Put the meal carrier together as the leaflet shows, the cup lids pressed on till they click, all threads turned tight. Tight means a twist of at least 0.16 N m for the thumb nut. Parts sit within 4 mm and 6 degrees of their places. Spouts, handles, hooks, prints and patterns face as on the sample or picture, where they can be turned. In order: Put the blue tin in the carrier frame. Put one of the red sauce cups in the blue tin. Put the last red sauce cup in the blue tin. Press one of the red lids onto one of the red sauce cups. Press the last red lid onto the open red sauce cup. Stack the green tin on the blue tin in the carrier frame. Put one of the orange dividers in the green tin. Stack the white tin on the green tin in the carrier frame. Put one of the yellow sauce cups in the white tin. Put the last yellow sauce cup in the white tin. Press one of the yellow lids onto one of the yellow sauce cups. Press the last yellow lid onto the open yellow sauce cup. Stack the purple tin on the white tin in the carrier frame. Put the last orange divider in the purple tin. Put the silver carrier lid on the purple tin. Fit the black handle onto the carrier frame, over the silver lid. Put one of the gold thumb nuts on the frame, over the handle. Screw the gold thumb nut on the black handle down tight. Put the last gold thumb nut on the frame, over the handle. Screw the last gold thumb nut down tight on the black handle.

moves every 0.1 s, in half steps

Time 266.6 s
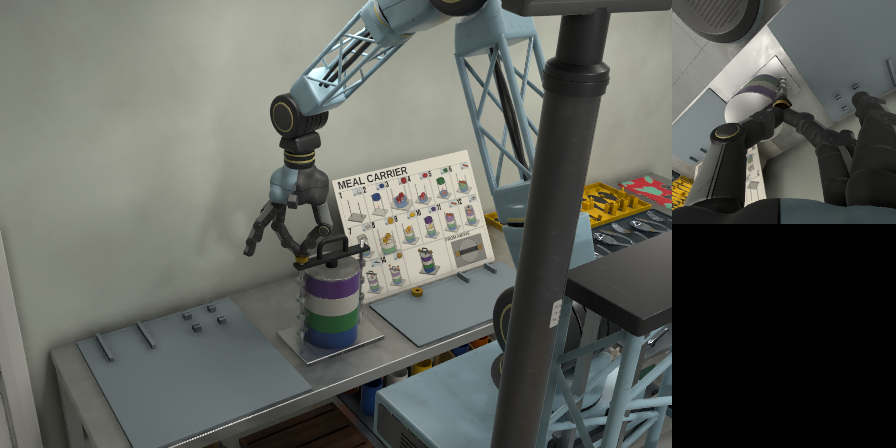C526 R486677586500600500403500523000t500488675i530596676m500506677r470596676e550535522

R500510500500600500500t500510497r500498501
R500510500500600500500
R500510500500600500500r500499500
R500510500500600500500
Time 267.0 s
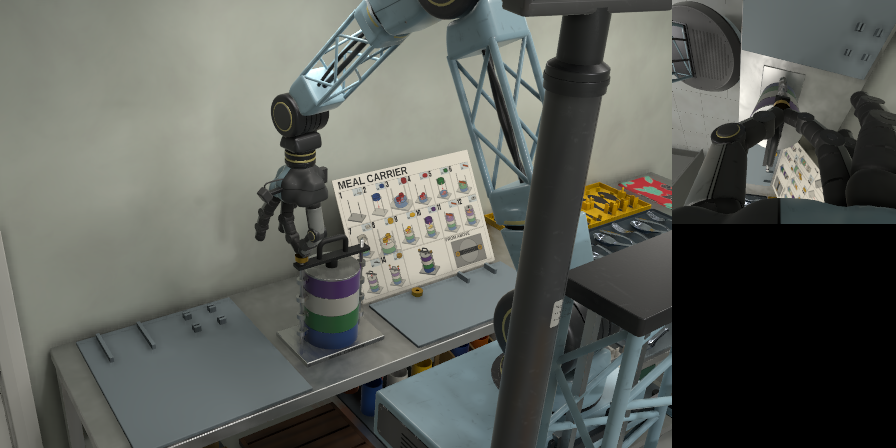C526 R486677586500600500439500579000t500489675i530595676m500506678r470594677e546535519

R500510500500600500500
R500510500500600500500
R500510500502602500500
R500510500502590500500
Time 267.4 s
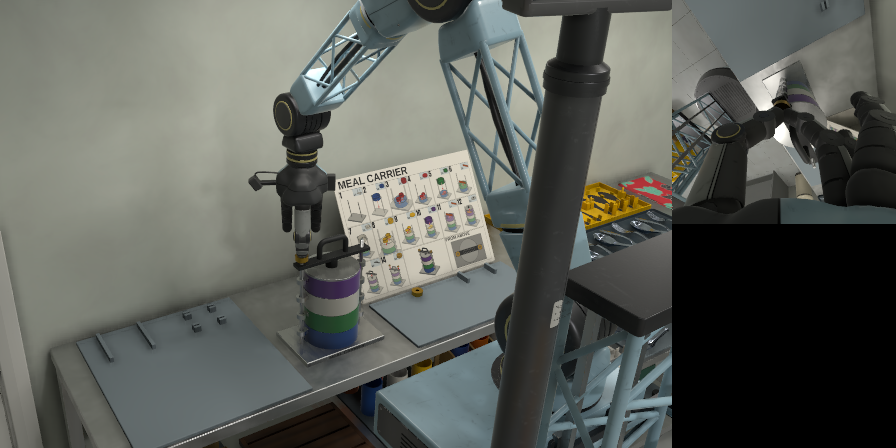C526 R487677586500600500502500600000t500489675i530595676m500506678r470594676e542535516

R498510500502556500500
R498510500500522500500
hold
hold
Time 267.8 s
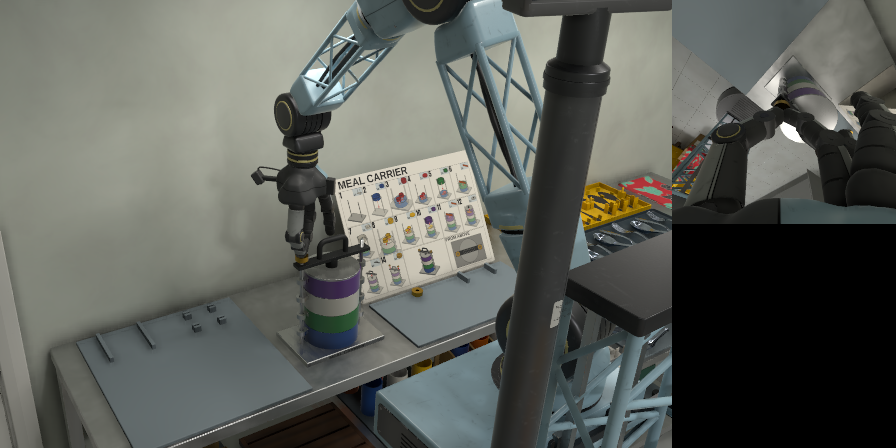C526 R487677586500600500526500596000t500489675i530595676m500506678r470594676e541535514

R498496502500506500500
R496484503
R496484501500472500500
R498490498500432502500
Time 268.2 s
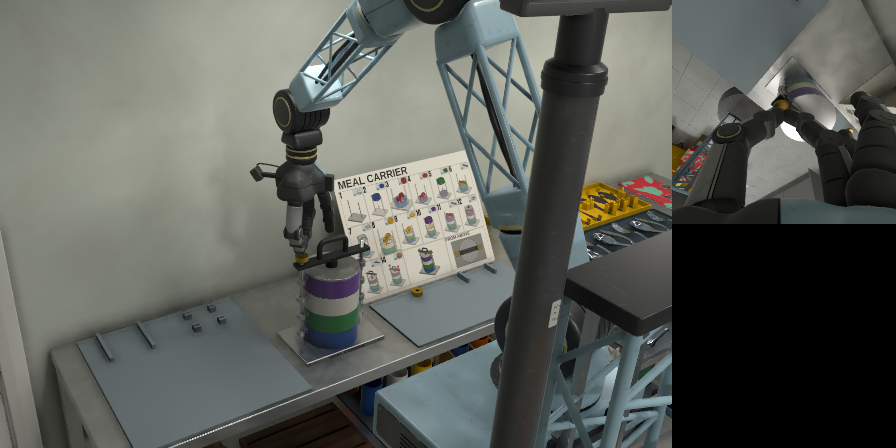C526 R486675586500600499522500597000t500489675i530595676m500507678r470594676e542535514

R498498500500408502500
R496500501500404502500
R498498498500402500500
R497500496500402500500
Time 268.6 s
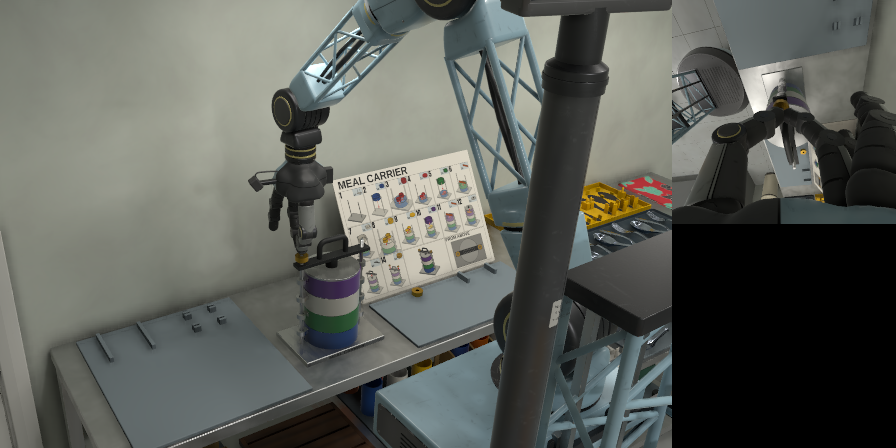C526 R486674586500600500458500591000t500489675i530595676m500507678r470594676e545534517

R498500498500404500500t500507497i500496502m500488494r500497502
R500500498500404500500t500501499i500498501m500496498r500499501
R500500498498404500500i500506497r500506497
R499500496498404500500t500501499i500511494m500496498r500511494
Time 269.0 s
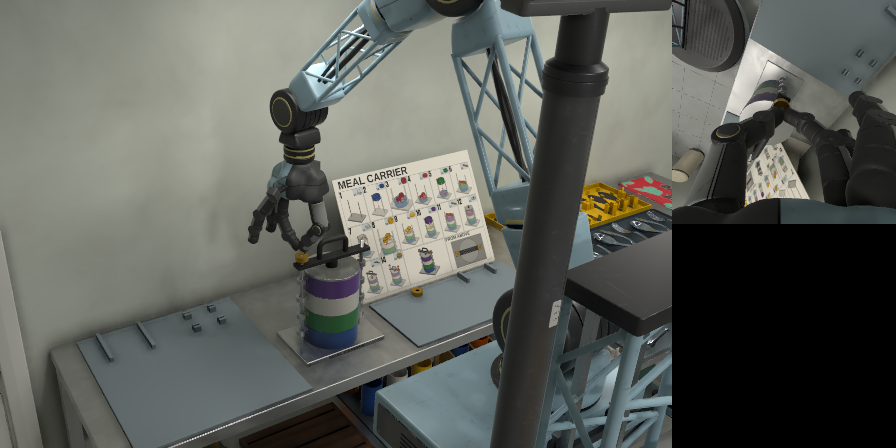C526 R486674585500600500411500545000t500488676i530594676m500507678r470594677e549534520

R499500496498404502500i500512494r500512494
R499500496500402502500i500510495r500510495
R502500498500402502500m500497498r500506496
R502500498500404500500i500504498r500504498
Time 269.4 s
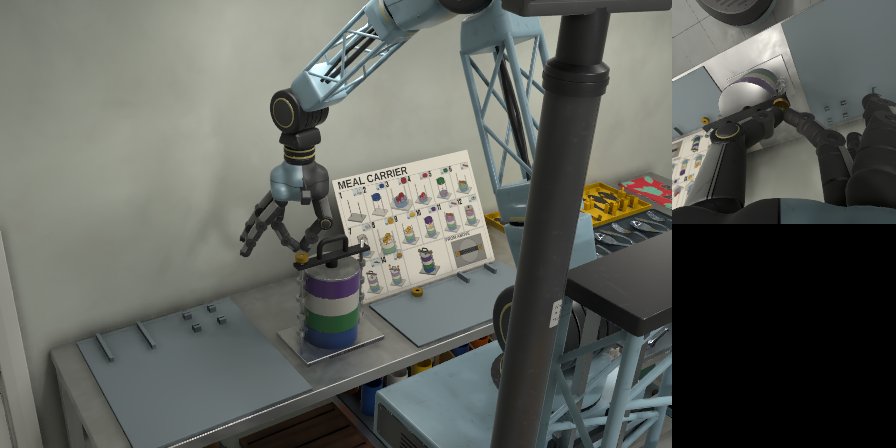C526 R486674585500600500402500478000t500488675i530608670m500507678r470607670e553534523

R504500497500404500500
R503500495500404500500i500501499r500501499e514502510
R504500497500402500500r500500499
R502500498498402500500
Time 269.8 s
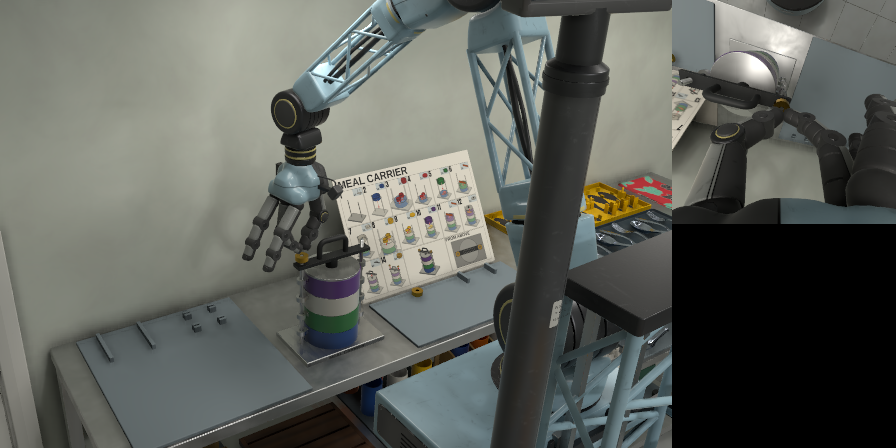C526 R486674584500600500437500422000t500488675i530609669m500508678r470609668e556535525

R504500499498404500500
R504502501498412502500t500501499r500501500
R502512500500446502500
R500522500500492500500
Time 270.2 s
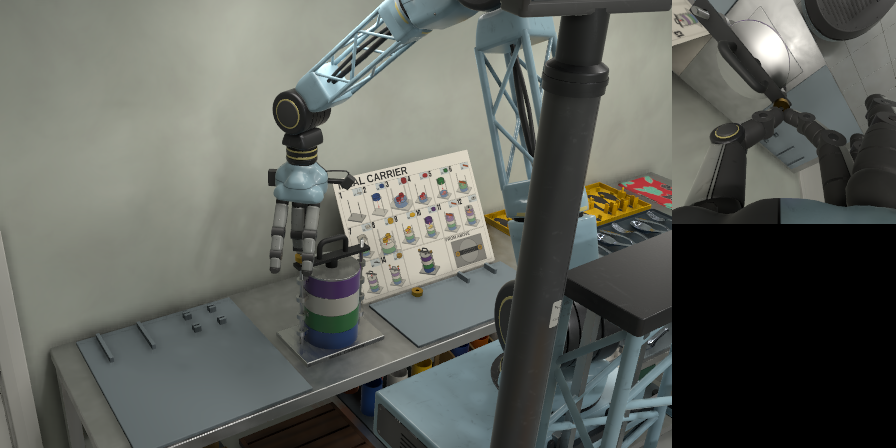C526 R487675584500600500489500401000t500487675i530610668m500508678r470611667e560535529

R498520498500542498500
R496510501500578498500
R498506500500596500500t500503499i500502499m500494498r500501499
R498506500500600500500t500507498i500498501m500488495r500497502
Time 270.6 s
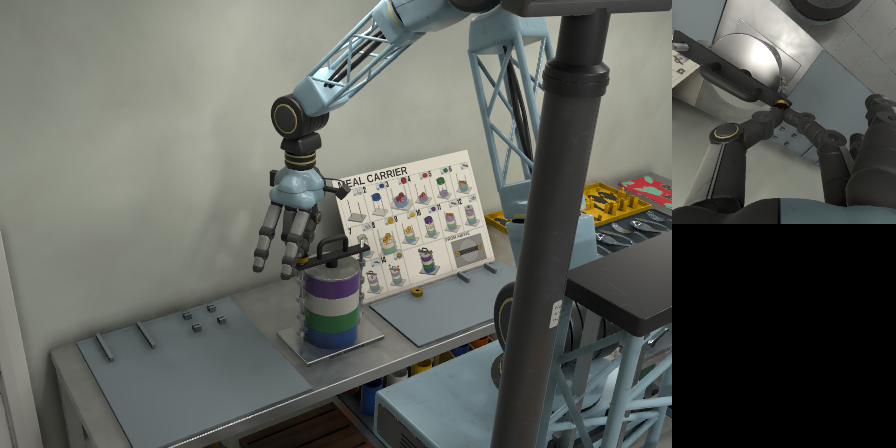C526 R486677584500600500449500414000t500488674i530610668m500507677r470611668e556536528

R498506500500600500500t500509497i500493504m500485494r500493504
R498506500500600498500i500492505r500492505
R498506500500602498500i500492505r500492505
R500506502500602498500t500509497i500492504r500492504
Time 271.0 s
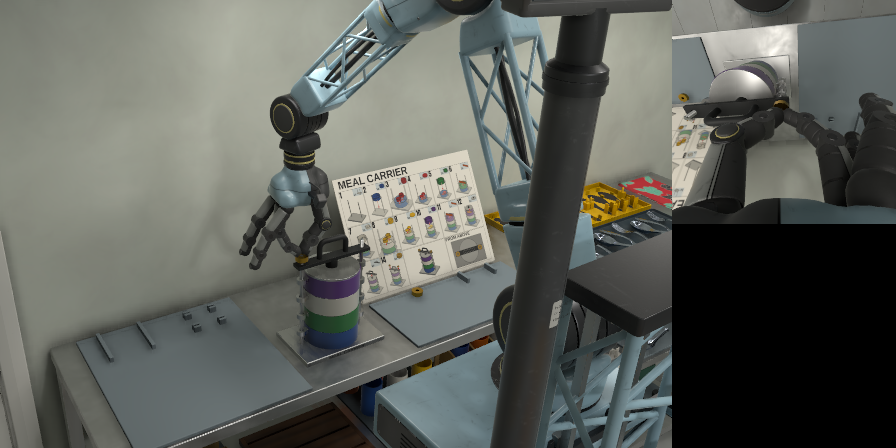C526 R486677585500600500406500465000t500489674i530603672m500506677r470603672e552535524

R500506502500600500500
R500506502500600500500i500495502
R500506502500600500500t500509497m500485494r500497501
R500506502500600500500i500498501
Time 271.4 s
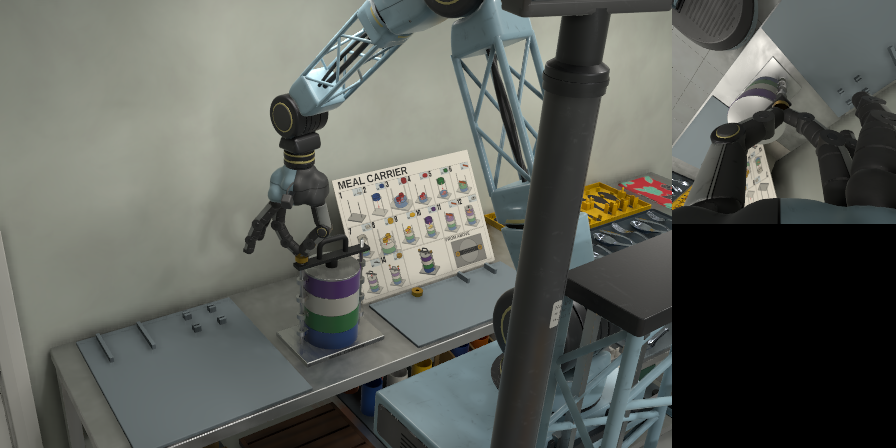C526 R486677586500600500405500533000t500489675i530596675m500506677r470596675e548535521

R502506502500600500500
R502506502500600500500
R502506502500600500500
R502506502500600498500m500485493
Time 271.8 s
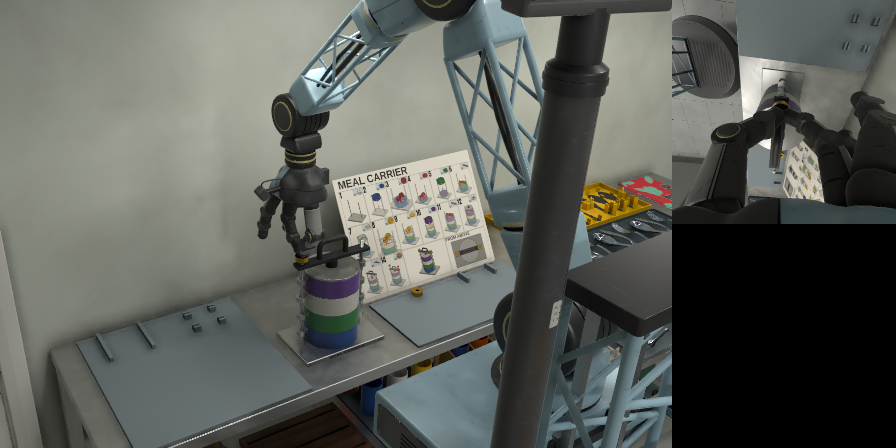C526 R486677586500600500447500585000t500489675i530595676m500506678r470595676e544535518

R502506502500600498500
R502506500500600500500m500486494
R504506499502598500500t500506498i500503499m500491496r500503499
R502496500500574500500i500505498m500490496r500505498
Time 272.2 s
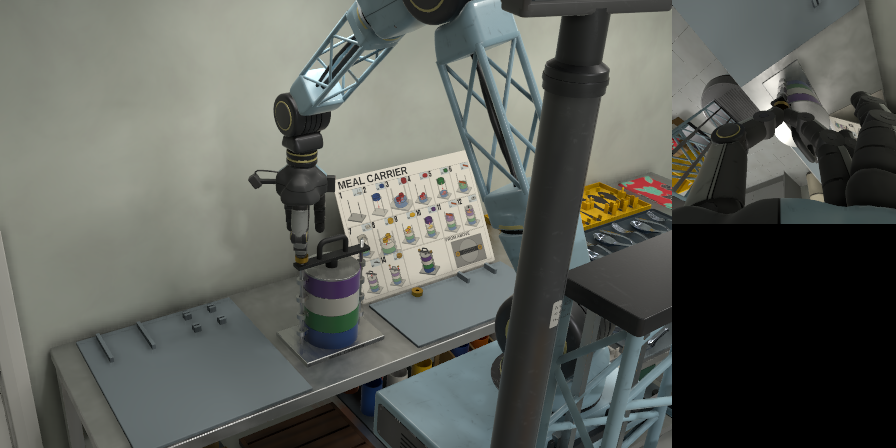C526 R487677586500600500512500599000t500489675i530596676m500507678r470596676e541535514

R500486500500540498500t500507498m500488495
R500484500500488500500t500508497m500487494
R500488500500440500500t500509496i500499500m500486493r500499500
R498496500500410502500t500509496i500498501m500485493r500498501
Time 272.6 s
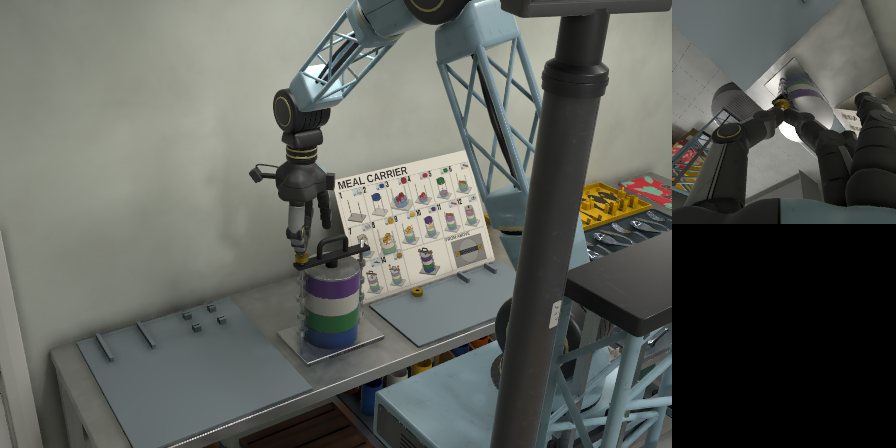C526 R487674586500600500511500599000t500489675i530599674m500507678r470599674e542535513

R496500501500402500500i500497501r500497501
R496500499500402500500i500497501r500497501
R497500496500404500500r500497501
R498500498498404502500t500508497i500497502m500486494r500497502
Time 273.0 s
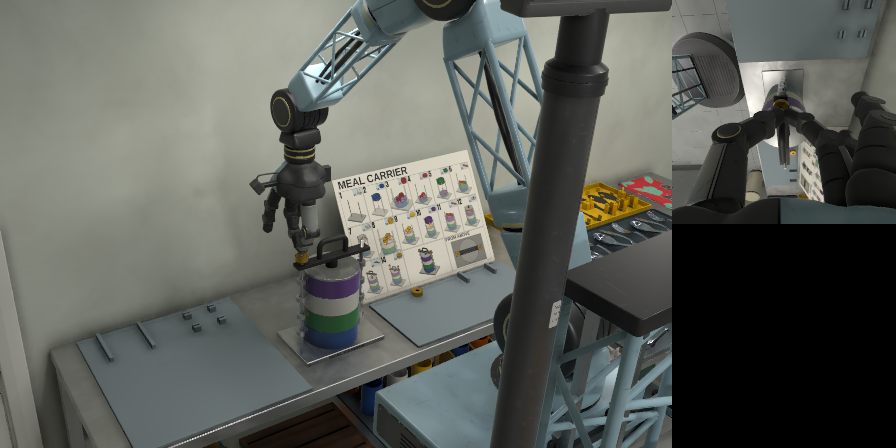C526 R486674586500600500446500584000t500489675i530596676m500507678r470595676e545534516

R500500498498404500500t500501499i500496502m500496498r500496502
R500500498500402500500i500504498r500504498
R499500496500404500500t500501499i500510495m500496498r500510495
R499500496498404502500i500512494m500496498r500513494
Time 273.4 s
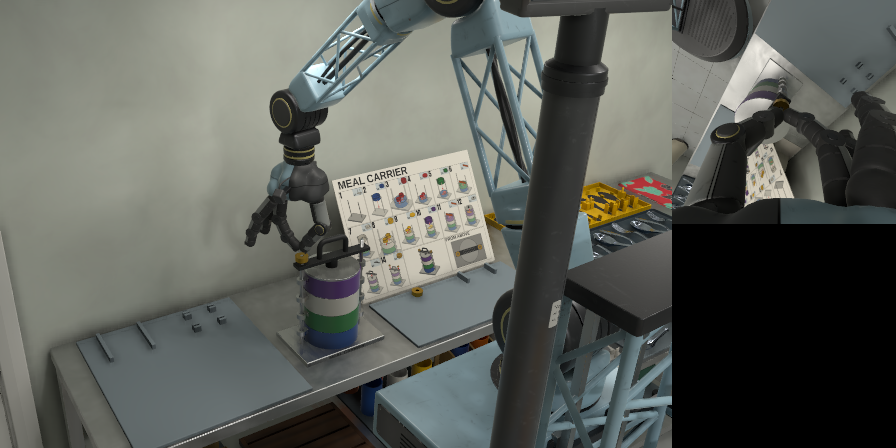C526 R486674585500600500405500532000t500488675i530598675m500507678r470598675e549534519

R499500496498404500500i500510495r500510495
R502500498500402500500i500507496r500506496
R501500496500402500500r500504497
R502500498498404502500m500497498e514500510
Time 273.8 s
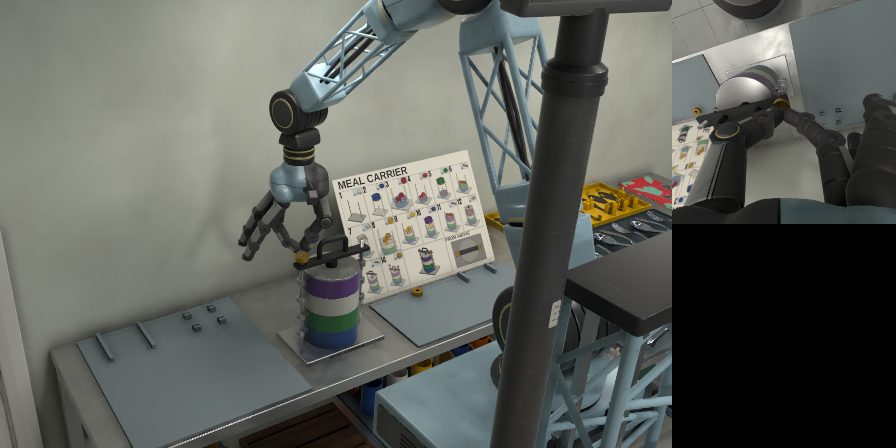C526 R486674585500600500406500465000t500488675i530609669m500507678r470608669e553534522

R502500498498404502500t500501499i500501499
R502500498500404500500i500501499
R504500497500402500500
R504500499500402500500
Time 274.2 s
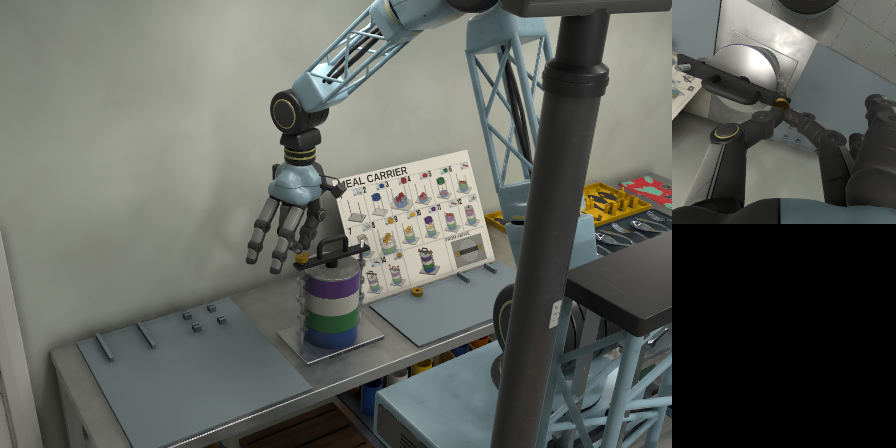C526 R486674584500600500448500414000t500487675i530610668m500508678r470609668e556535525

R504500501500406502500r500501500
R504508499500440502500
R502522500500482500500
R498522500500534498500
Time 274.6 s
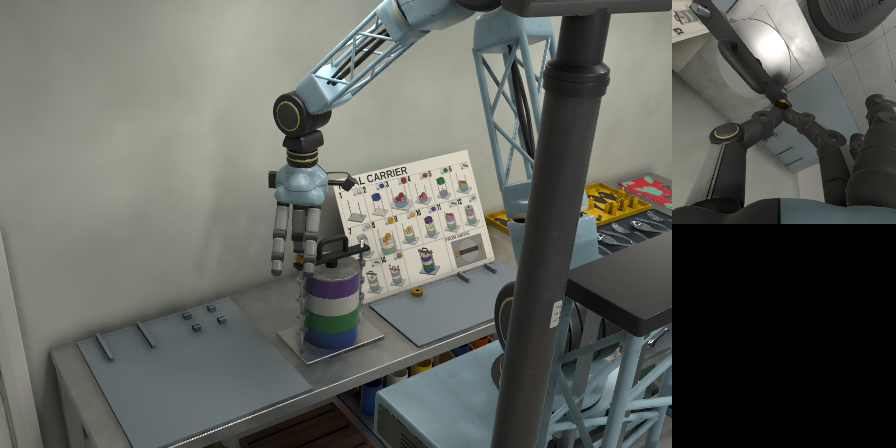C526 R487676584500600500489500401000t500487675i530610668m500508678r470611668e558535528

R496512499500572498500
R496506499500594500500t500503500i500501499m500495499r500501499
R498506500500600500500t500507498i500499501m500489496r500499500
R498506500500602500500t500509497i500494504m500486494r500496503
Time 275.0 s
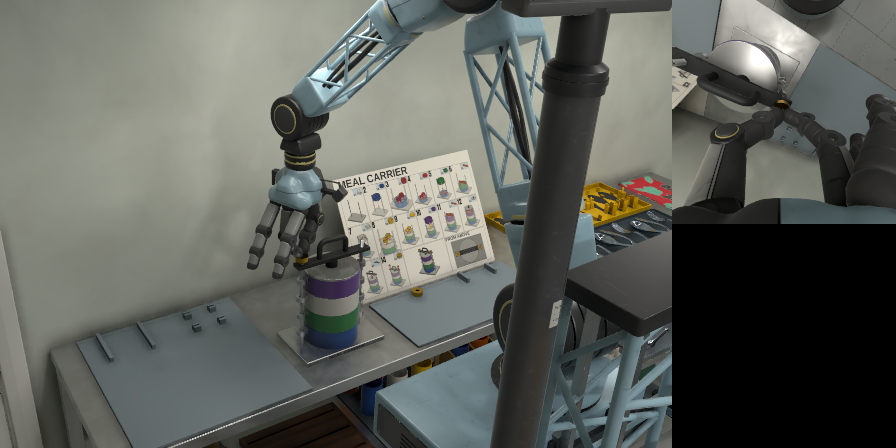C526 R486677584500600500438500421000t500488675i530610668m500507678r470610668e554535525

R498506502500602500500i500492505r500492505
R498506502500600500500t500509497i500492505m500486494r500492505
R500506502498600500500i500492504
R500506502498600500500t500509497i500494503m500485494r500496502
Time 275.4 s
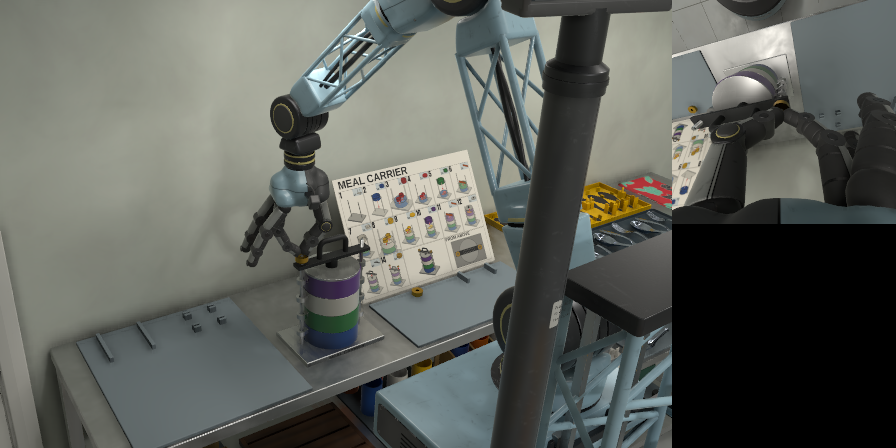C526 R486677585500600500402500479000t500489675i530601673m500507678r470603673e550535522

R500506502500600500500i500495502r500496502
R500506502500600498500i500496502r500496502
R500506502500600498500m500485493r500496501
R500506502500600500500r500497501
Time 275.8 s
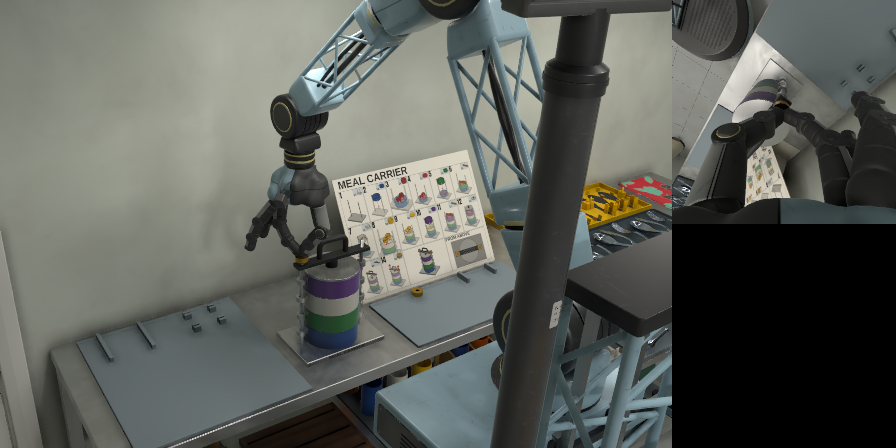C526 R486677586500600500411500545000t500489675i530596676m500507678r470598675e546535519

R502506502500600500500r500497501
R502506502500600500500
R502506502500600498500
R502506502502600498500
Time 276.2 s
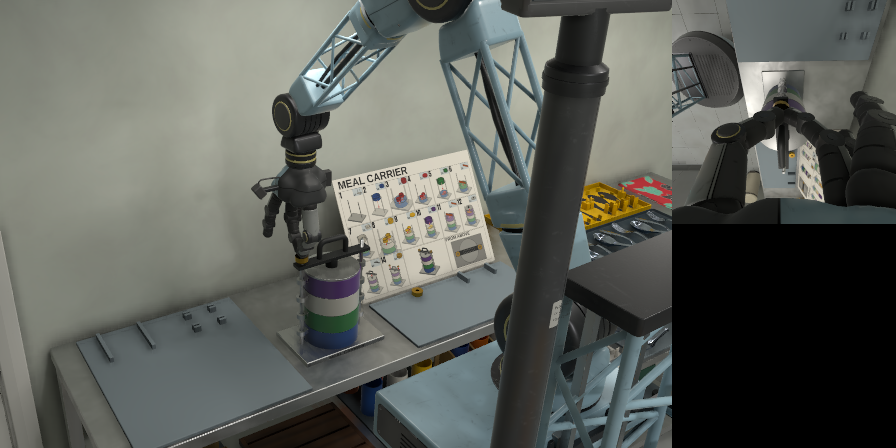C526 R486677586500600500459500591000t500489675i530595676m500507678r470595676e542535516

R502506502502600500500
R504506499500600500500
R502506500500576500500
R500506500500540500500
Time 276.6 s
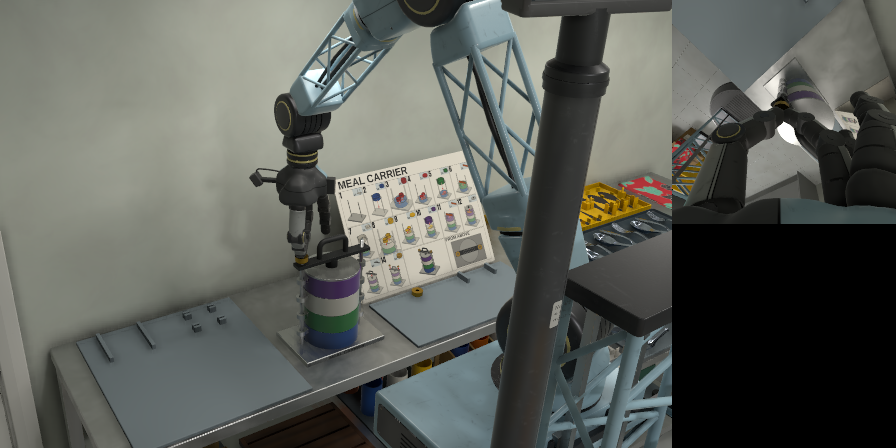C526 R487677586500600500521500598000t500489675i530595676m500507678r470595676e539536513

hold
hold
R500494500500506498500
R500486500
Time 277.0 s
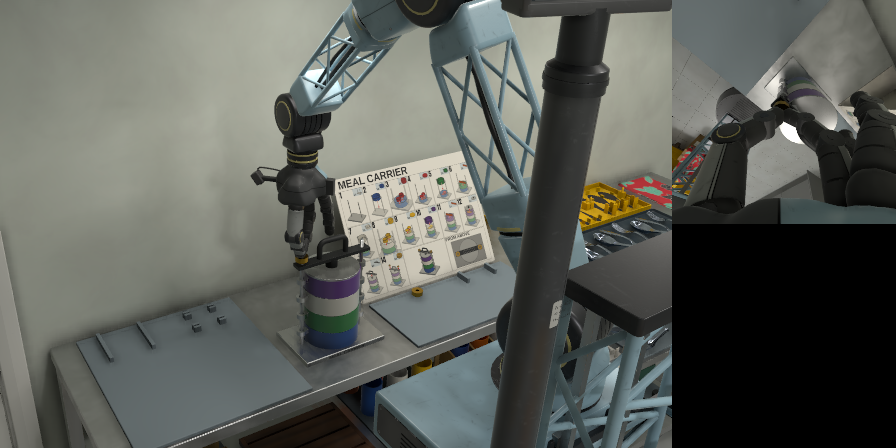C526 R487677586500600500527500596000t500489675i530595676m500507678r470595676e539536512

R498486500500474500500
R498492500500432502500
R498498500500408502500
R496498499500402500500
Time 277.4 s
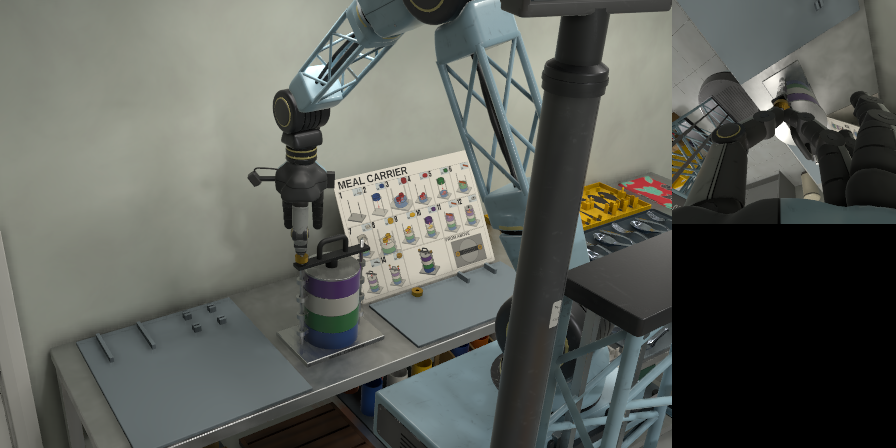C526 R486675586500600500491500600000t500489675i530595676m500507678r470595676e542535514

R498498498500402500500
R498500498498402500500
R498500498498404500500t500504499i500494502m500493497r500493503
R497500496500404500500t500501499i500502499m500496498r500502499
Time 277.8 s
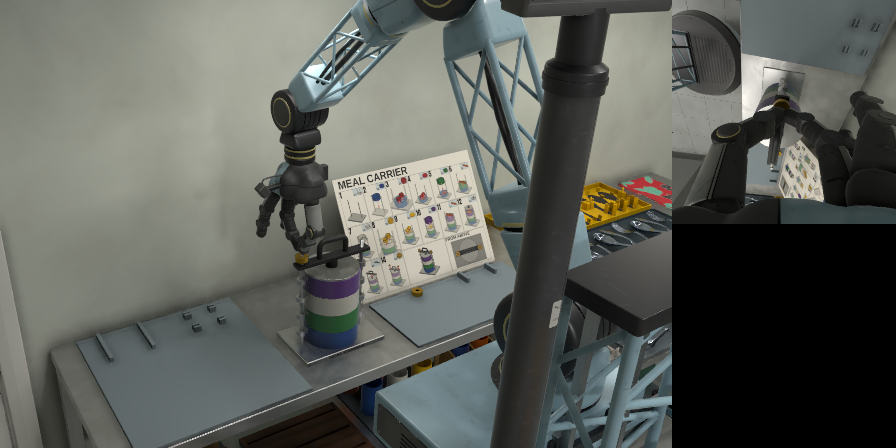C526 R486675586500600500430500572000t500489675i530594677m500507678r470594677e545535517

R497500496500404502500i500509496r500509496
R502500498498404502500i500513494m500496498r500513493
R502500498498404500500i500511494r500511494
R502500498500402500500i500507495r500508496
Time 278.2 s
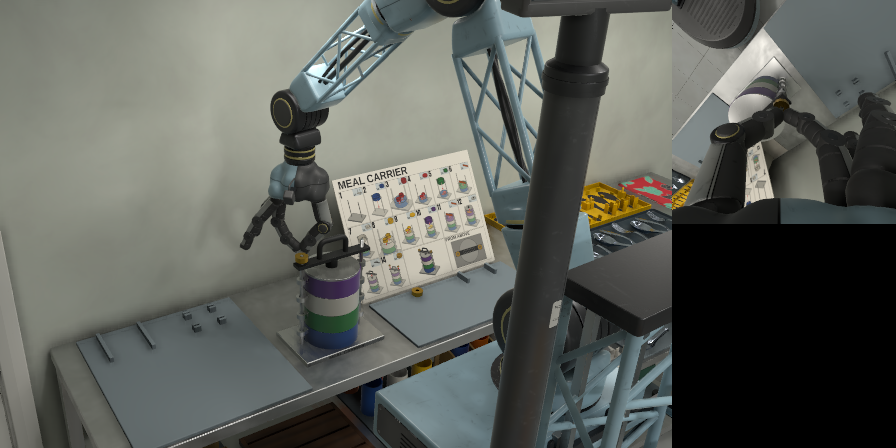C526 R486675585500600500401500513000t500488675i530604672m500507678r470604671e549535520

R499500496500402500500i500505497r500505497
R502500498500404502500t500502499r500503498e514498510
R502500498498404500500i500502499
R501500496498404500500
